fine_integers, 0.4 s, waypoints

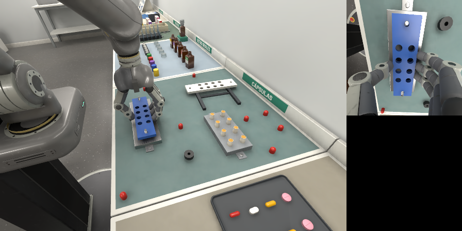R 363 -6 45, -1 0 -100, 100 -2 -1, 51, tips 0 -38 175, 30 36 178, 0 36 178, -30 36 178. Base. Camera 361 -472 407, 18 74 -65, 96 -28 -6
36281,-619,4513,-22431,-21935,48,5105,0,-3799,17527,3034,3641,17790,0,3636,17785,-3034,3633,17784,0,0,0

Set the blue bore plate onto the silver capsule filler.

36285,-617,4105,-22431,-21942,23,3627,0,-2702,17274,3034,3042,17678,0,3019,17672,-3034,3022,17673,-4,0,-2
